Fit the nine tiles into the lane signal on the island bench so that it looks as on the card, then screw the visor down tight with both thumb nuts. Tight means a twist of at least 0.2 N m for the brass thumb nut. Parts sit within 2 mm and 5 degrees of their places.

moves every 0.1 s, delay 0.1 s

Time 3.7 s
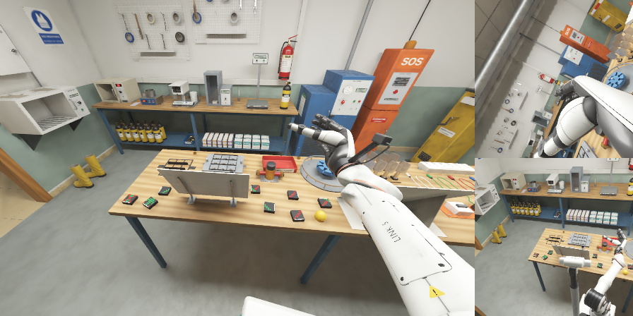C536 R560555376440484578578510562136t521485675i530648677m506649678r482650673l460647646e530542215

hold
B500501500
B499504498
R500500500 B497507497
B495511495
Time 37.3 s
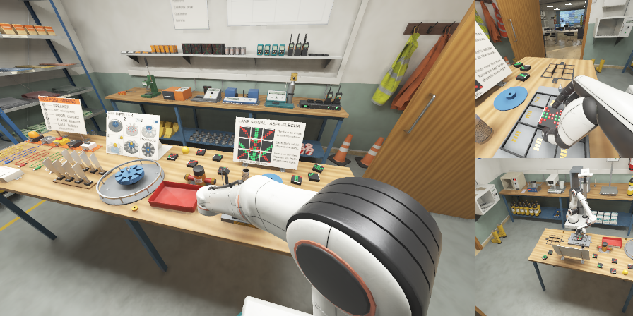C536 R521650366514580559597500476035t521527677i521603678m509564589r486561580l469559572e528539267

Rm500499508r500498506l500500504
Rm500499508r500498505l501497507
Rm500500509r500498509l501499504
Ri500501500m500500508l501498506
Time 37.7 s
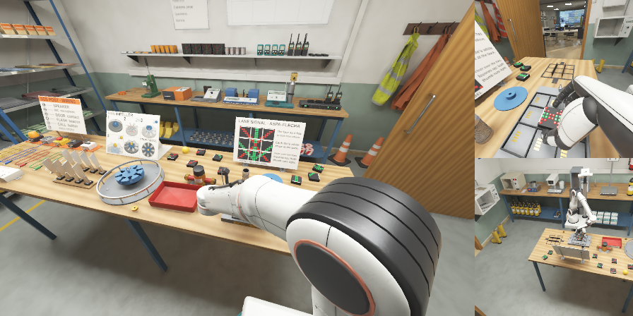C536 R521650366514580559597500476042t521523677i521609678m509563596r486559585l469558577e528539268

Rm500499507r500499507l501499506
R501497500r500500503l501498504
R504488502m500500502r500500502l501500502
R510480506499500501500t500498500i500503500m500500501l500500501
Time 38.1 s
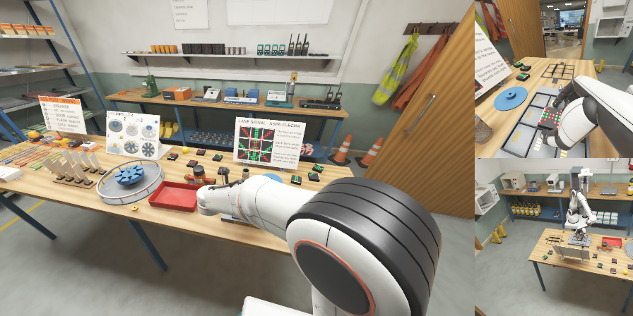C536 R522650366514580559597500476042t521523677i521610678m509562604r486557593l470556584e529539267

R524480517496501501500t500497500i500504500
R537484528493502501500t500497500
R546490537490503502500
R552494541488504503500
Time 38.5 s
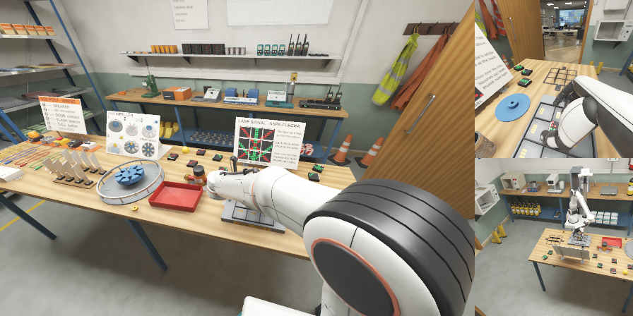C536 R531642373514583553597500475046t521520677i521613678m509562605r486557594l469556584e533538267

R554497542487504503500
R554499543487504503500
R554501543486504503500
R553503541487504502500
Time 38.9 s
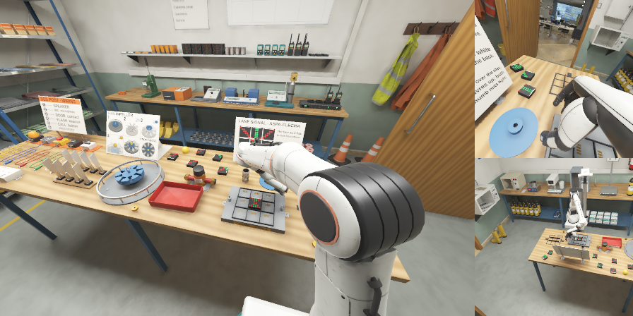C536 R554641390511593534595500470047t521520677i521614678m509562605r486557594l469556585e536542282

R552505540489504502500
R547508536491503502500
R539510530494502502500
R531512523496501501500
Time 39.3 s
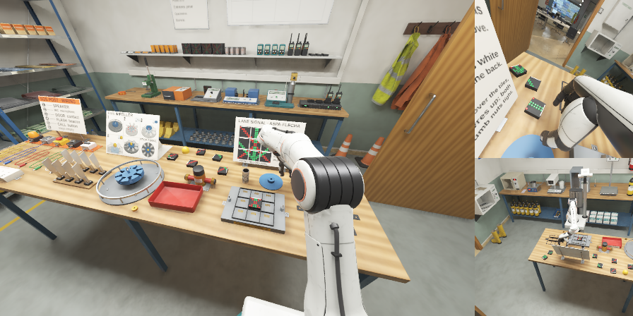C536 R575644407508599515594498465047t521519677i521614678m509562605r486557594l469556585e542556304

R518513513499500500500
R508513505
R501507501
hold
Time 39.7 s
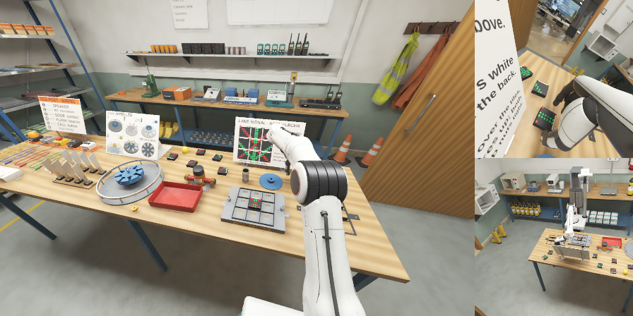C536 R585650413506599510593498464047t521519677i521614678m509562605r486557594l469556585e545565313

hold
R500499499500500500500
hold
hold
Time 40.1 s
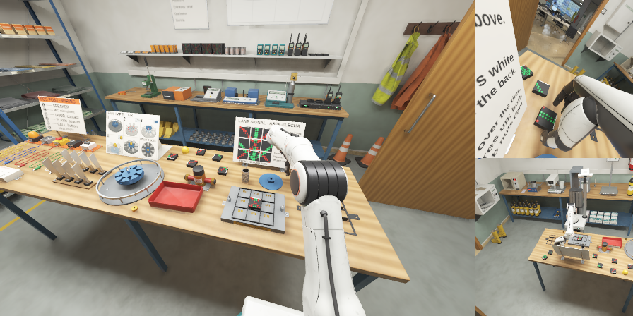C536 R584650413506599510593498464047t521519677i521614678m509562605r486557594l469556585e545565313

R502505499
R504512499t500505500i500497500
R504514499500500499500t500510500i500492500
R502510499t500513500i500488500
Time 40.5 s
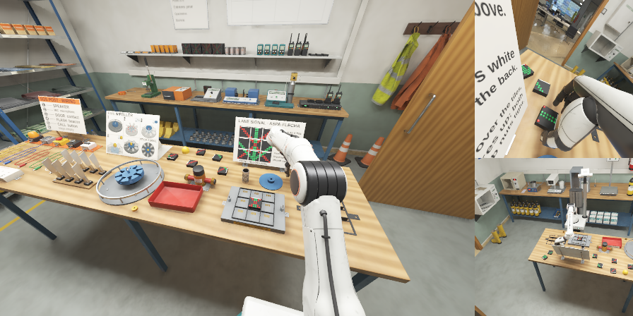C536 R585653413506599510593498464046t521520677i521613678m509562605r486557594l469556585e546566314

R500506499t500511500i500488500
R500503499t500501500i500498500l501500500
Rt501505499i501494499m500500497r500500498l501500498
Rt501511498i502488498m500500495r500500496l501501496
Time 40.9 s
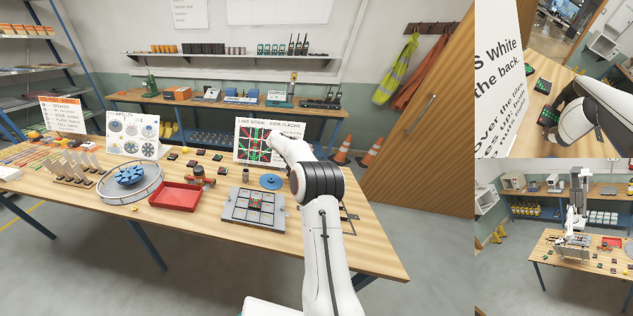C536 R586656414507599510593497464031t521530677i521605678m509562605r486557594l469556585e546567314

Rt501513497i502487498r500500496
Rt501515497i501485497m500500495r500500496l501501496
Rm500500496r500500496l501501497
Rm500500496r500501496l501501497
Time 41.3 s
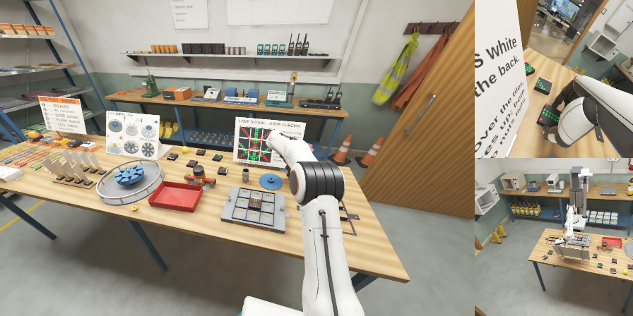C536 R586656414507599510593497464030t521532676i522604678m509562600r486557589l470557580e546567315

R500498498m500500496r500501496l500501497
R499490497501499500500m500500496r500501496l500500497
R495481496501495500500m500500496r499501496l500501497
R488477492500484501500m500501496r499501496l500501497
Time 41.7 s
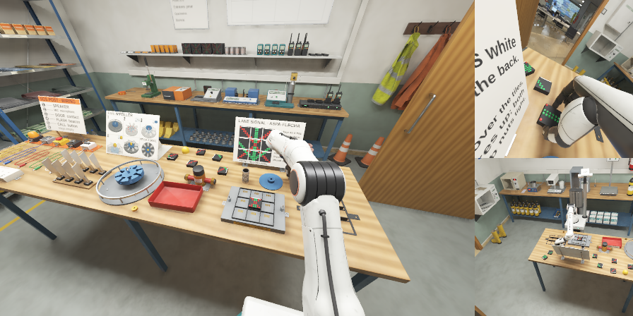C536 R585655413507599511593497465030t521531676i521603677m509562594r486558584l470558576e545566313

R481480488499473501500
R479484486499468501500m500502498r500502498l500501498
R479488487499468501500
R480491488499467501500
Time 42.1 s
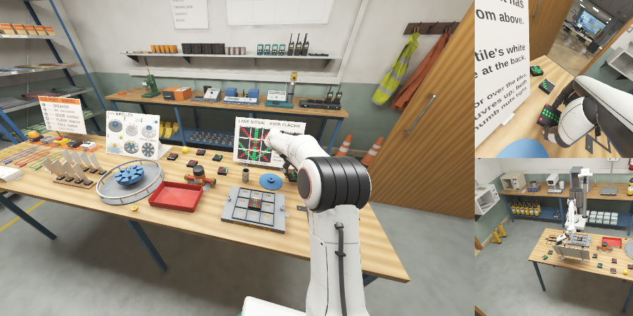C536 R578647409502599511600498499030t521531676i521603677m509563590r486559580l469559573e544552299

R481492488499467501500
R482492488499467502500
R482493489499468502500
R483494490499468501500
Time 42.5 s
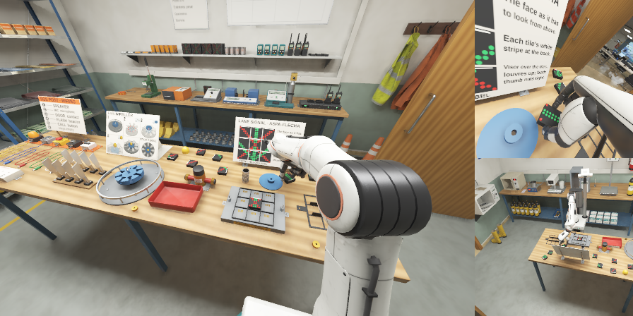C536 R568644405496600508588499547031t521531676i521603677m509564589r486560580l469560572e544543283

R485495490499470501500
R487495492500473501500
R488495493500476501500
R490496493499479501500
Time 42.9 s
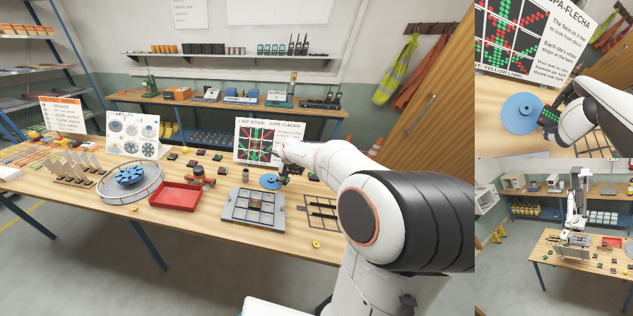C536 R561643401494600504558500581031t521531676i521603677m509564589r486560580l469560572e546539273

R491496494499481501500
R492497495499483501500
R492497495500484501500
R492497495500483501500
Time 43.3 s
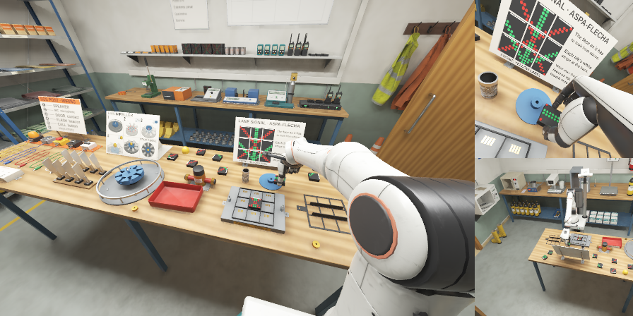C536 R556642398494600500532502595031t521531676i521603677m509564589r486560580l469560572e547538270

R492497495500483501500
R491497495499483501500
R491497495499483501500
R490497495500482501500
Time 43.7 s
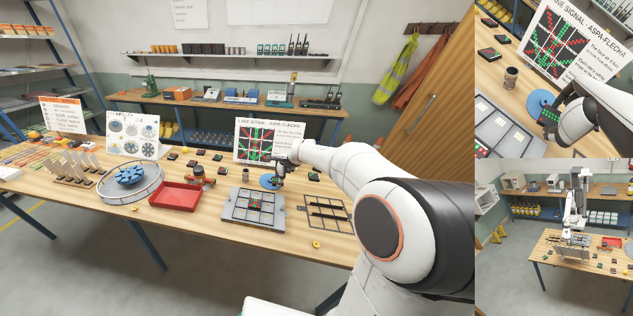C536 R552641396494600498506503600031t521531676i521603677m509564589r486560580l469560572e547538269

R489497494500480501500
R488497493499478501500
R487497493499475501500
R484496492499473500500
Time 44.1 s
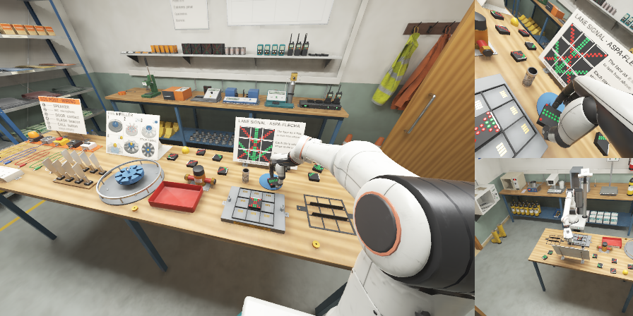C536 R548640394496600496477503597031t521531676i521603677m509564589r486560580l469560572e548538270

R483496490499471500500
R481496489499469500500
R480497489499468501500
R477498488499466501500
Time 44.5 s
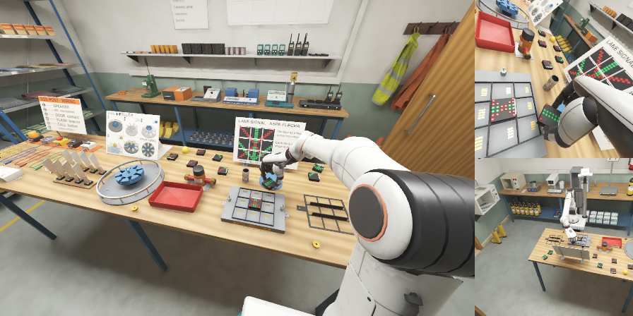C536 R540639390501600494438505578031t521531676i521603677m509564589r486560580l469560572e549539274

R476498487499467500500
R474500485499469500500t500514498m500500499r499501499
R475503485499472500500
R483507490499483500500
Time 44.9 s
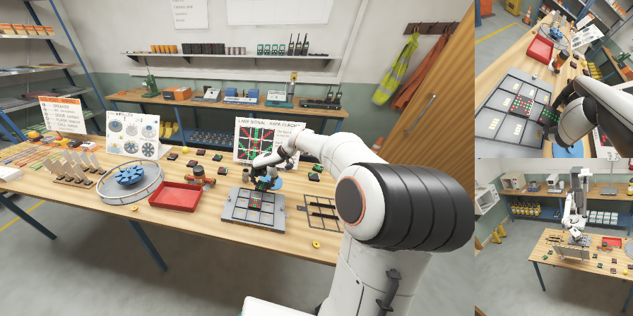C536 R530639384505600496408506539031t521531676i521603677m509564589r486560580l469560572e548542281

R492509495498493501500
R497506497
hold
hold
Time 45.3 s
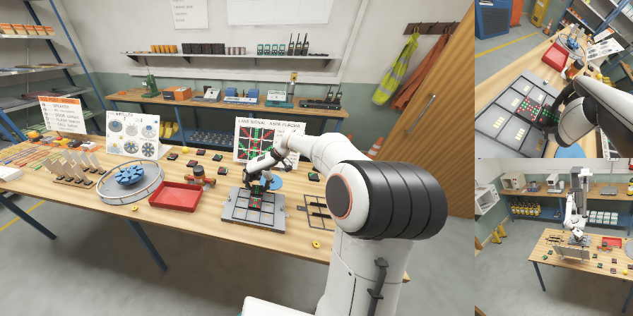C536 R525642382506600496403507523031t521531677i521603677m509564589r485561579l469560572e547543284

hold
hold
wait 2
R501506500
R501512500
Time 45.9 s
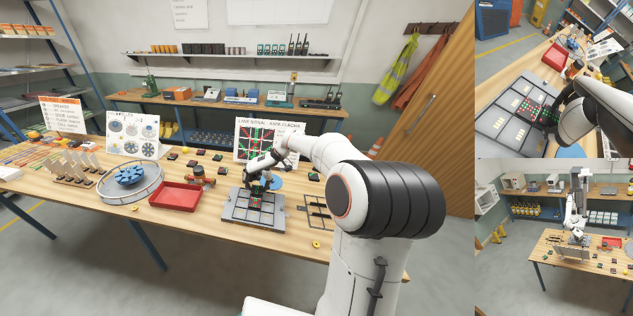C536 R525642382506600496403507524031t521531677i521603677m509564589r485561579l469560572e547543284

R501512500
R500506499
R499502497
R498501497500500501500
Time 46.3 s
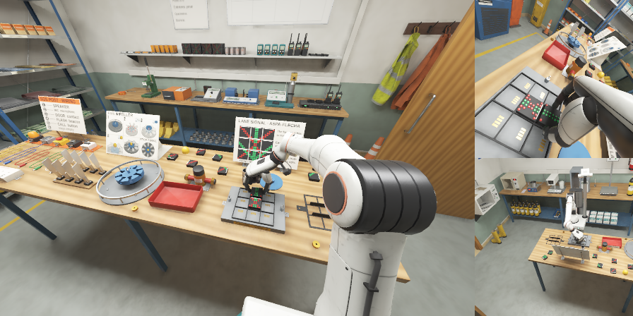C536 R525647382506600495403507524031t521531677i521603677m509564589r485561579l469560572e547544286

R499501498498500503500
R502502500496500506500
R503503501495500507500
R503503501496500507500
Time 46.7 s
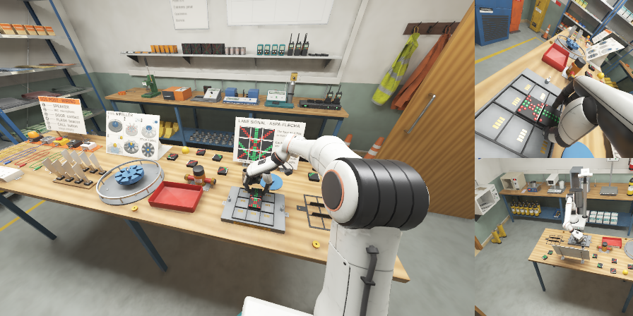C536 R524648382500600491403502523031t520531677i521602677m509564589r485561579l469560572e548545288

R502503500
R501502499
R501501499
hold
hold
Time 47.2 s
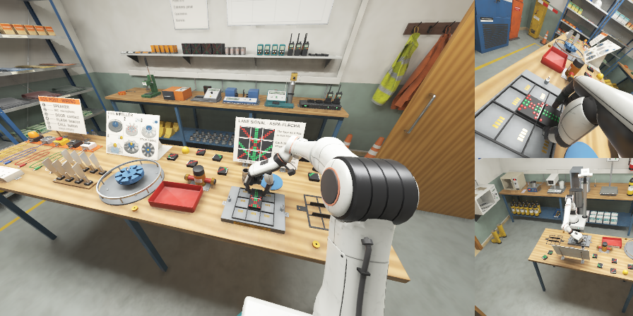C536 R525649382495599489403498523031t520531677i521603677m509564589r485561579l469560572e550547292

Rt500508498i501493499
R501500499t499500500i500499500
Rt500499500i500501500
R501499499t500498500i500502500
Rt500498500i500502500
R500499499t500497500i500502500
Rt500494500i500506500m500498506r500498505l501498504
Rt501495500i500505500m500497510l500498504
Ri500502501m500497511r501496506l501497508
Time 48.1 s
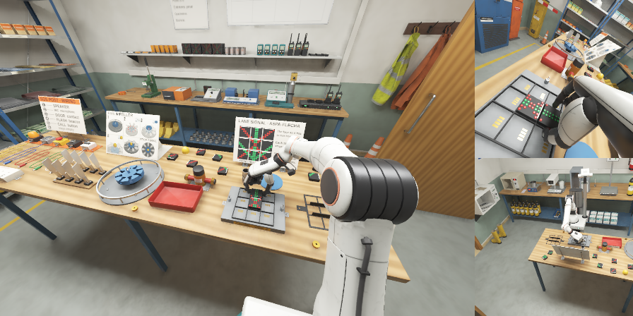C536 R525650382495599489403498523038t520526677i521607677m509563590r485560580l469559573e550548292

Rm500500509r500499507l500499505
Rm500501506r500499506l500501504
Rm500501504r500500506l501500502
R501492499r500500503l501500502
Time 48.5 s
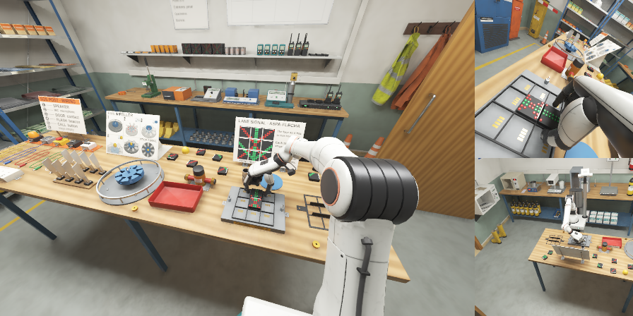C536 R525649382495599489403498523041t521523677i521610678m509561603r486557589l469557580e550548292

R501482499r500500503
R499469501501500500500t500497500i500504500m500500501l500499502
R496458505503500499500
R488455516505501499500t500497500
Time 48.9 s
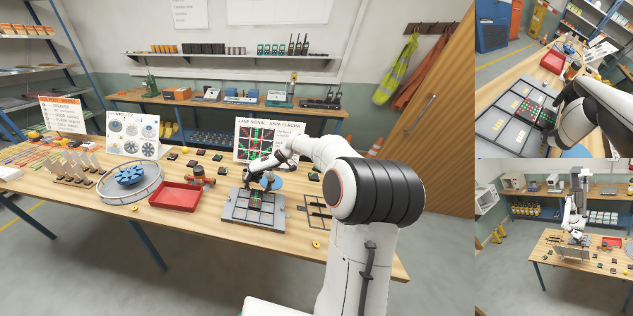C536 R525642382495599489403498523042t521522677i521610678m509561605r486557593l469557583e550546290

R477462530507501498500l501499501
R469477542510501497500
R465491547512501497500
R464501548514501497500
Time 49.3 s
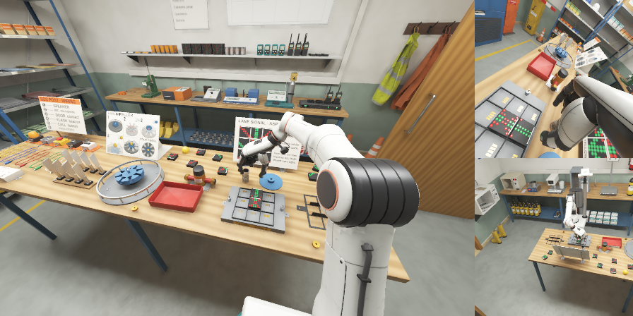C536 R516627395498600500403498524047t521519677i521613678m509561605r486557594l470555584e546547291

R465508548516502497500
R464512549517502497500
R464514548517502497500
R464515548517502497500
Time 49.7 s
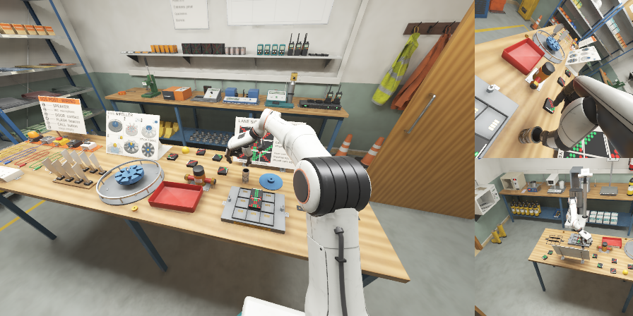C536 R501629418504598519404499526047t521519677i521613678m509561605r486557594l470555584e540553300

R464516548518501496500
R464517549517501496500
R465517548516501497500
R467517547515501497500
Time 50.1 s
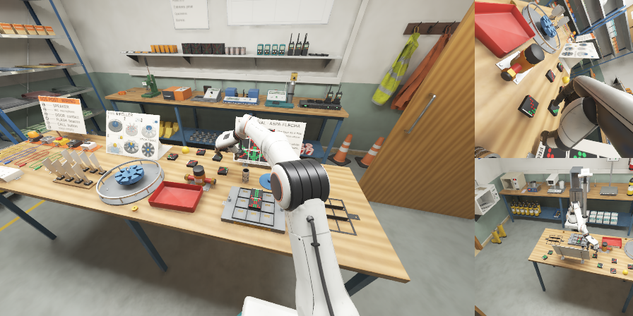C536 R485636441512591539404500529047t521519677i521613678m509561605r486557594l470555584e532563310

R468519544514501498500
R472520538512500498500
R478519530510500499500
R485517521507500500500
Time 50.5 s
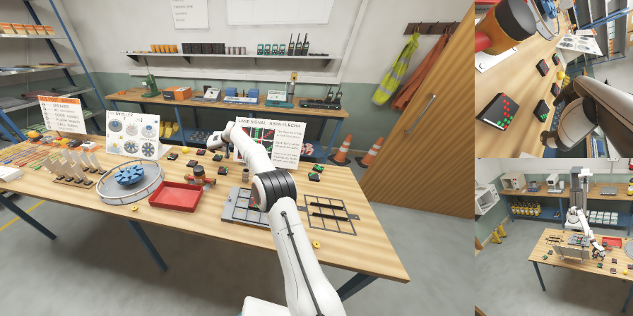C536 R473643460517583553405500530047t521519677i521613678m509561605r486557594l470555584e523581321

R493516510
R498511504
hold
R500501499
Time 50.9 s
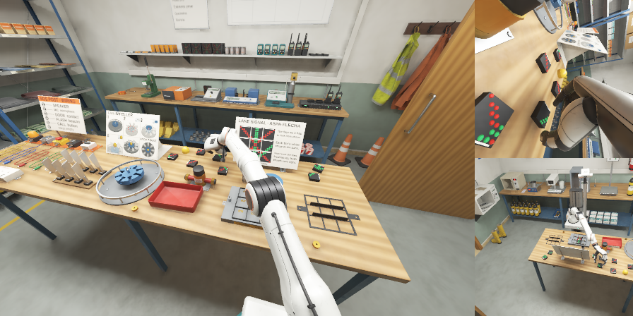C536 R468650467517580557405499531047t521519677i521613678m509561605r486557594l470555584e520591325

R501500499501500500500
hold
hold
R499506499501499500500
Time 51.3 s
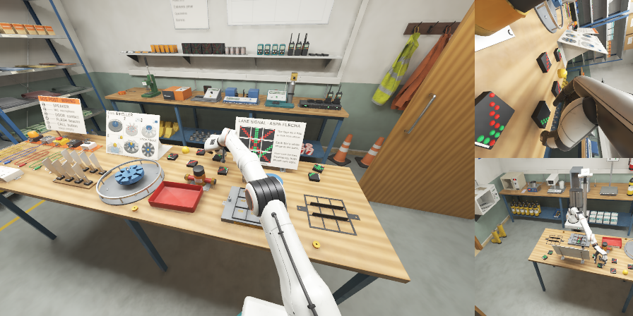C536 R468650467517580558405498530047t521519677i521613678m509561605r486557594l470555584e520591325

R497512500t500504500i500496500
R497515500501499500500t500509500i500491500
R499510500t500513500i500487500
R500505499501500501500t500512500i500493500
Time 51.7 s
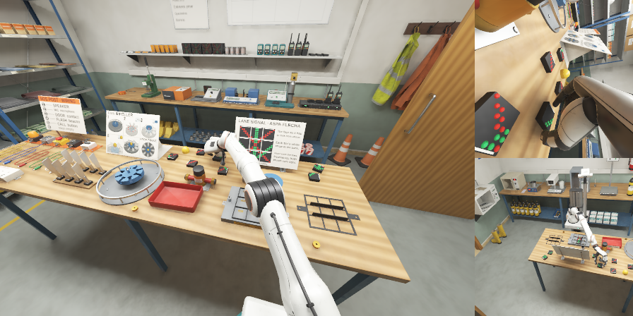C536 R467655467517579559404498529041t521523677i521609678m509561605r486557594l470555584e520592325

R500502499t500504500i500493500
Rt501501499i501494499
Rt502506498i502488497m500500496r500501496l500501497
Rt502513497i502484496m500499495r500500496l501501496
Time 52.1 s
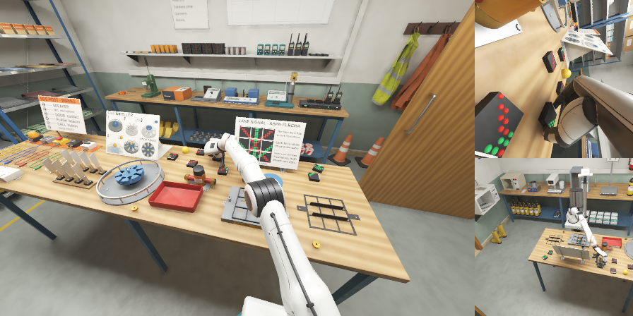C536 R467656468516579559404497529032t520529677i521603679m509561605r486557594l470555584e520592325

Rt502515497r500500496
Rt502516498m500500495r500500496l501501496
Rm500500495r500500496
R501498499r500501496l501501497
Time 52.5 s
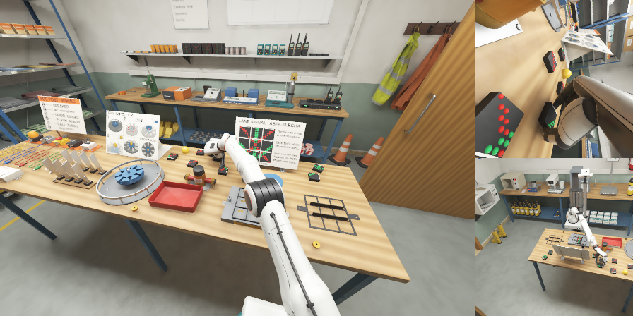C536 R467657468516579559404497529030t521529676i521601678m509561600r486557589l470556580e520593326

R501490499m500500496r500501496l500501497
R502478498m500500496r500501496l500501497
R503462495500502500500
R506453490500505500500t501515497m500501497r499501497l500501497
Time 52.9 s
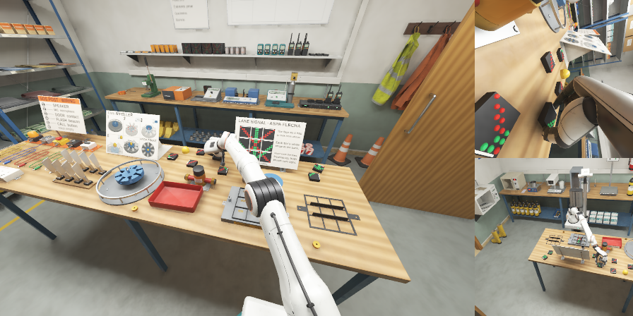C536 R467653468516579559404497529030t522529677i521601678m509561594r486558584l470558575e520591325

R511455482500509501500
R516461474500512501500m500502498r499502498l500501498
R520471468499513500500
R522479464499514500500m500502498r500502499
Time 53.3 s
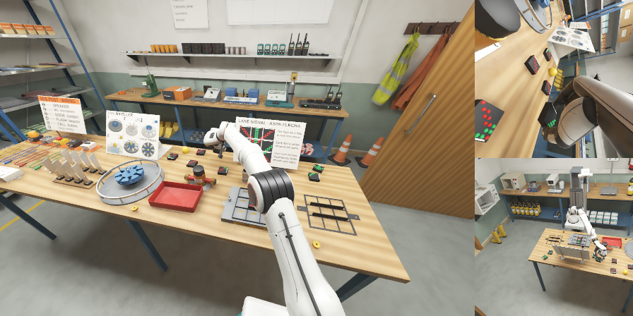C536 R472635461522579557409496541031t522529677i521601678m509562590r486559581l469559573e522574316

R522486464499514500500
R520490467499513500500
R519495470499513500500
R519497472499513500500
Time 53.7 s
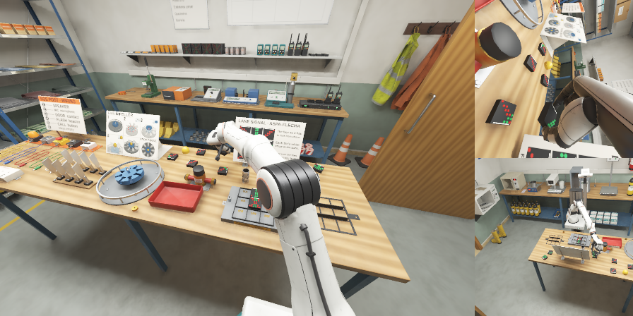C536 R481628446531580552418494558032t522529677i521601678m509564589r486561580l469559572e525557301

R519497472499513500500
R519498471499513500500
R519499470499514500500
R522500467499516500500
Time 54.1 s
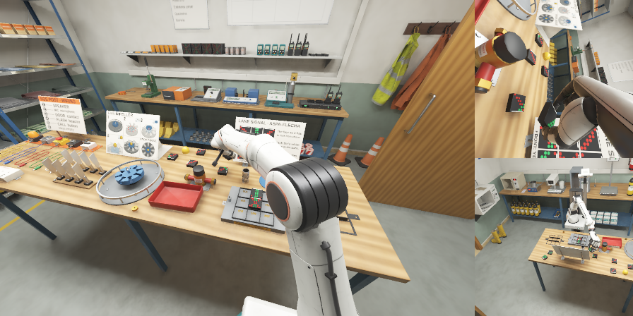C536 R489628434538581545431493572032t522529677i521601678m509564589r486561580l469559572e527549291

R526500461499519500500
R530500455500523500500
R533500451500525500500
R535500449500525500500
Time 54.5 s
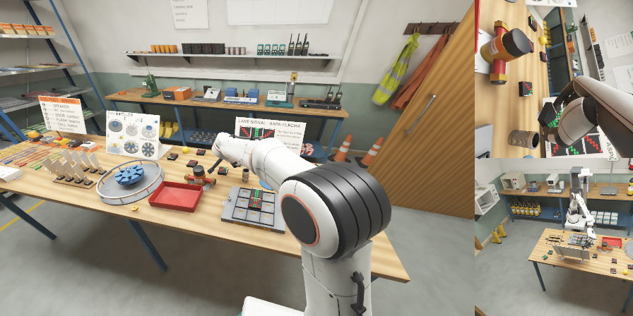C536 R500628416547582533453492588032t522529677i521601678m509564589r486561580l469559572e530542279

R535501449500525500500
R535502449499524500500
R536503448499523500500
R537504448499522500500
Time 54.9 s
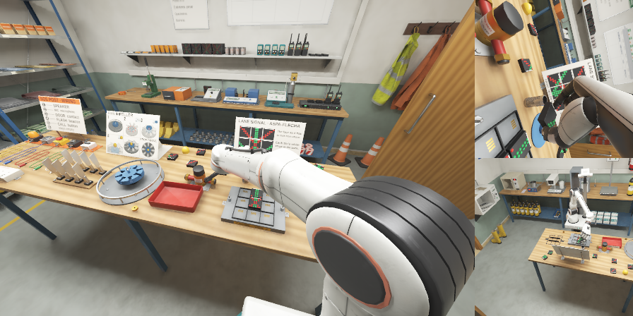C536 R516629394553583516487489599032t522529677i521601678m509564589r486561580l469559572e534537266

R535508450499520499500
R532512454499518499500
R526518464499514499500
R518521475498509499500
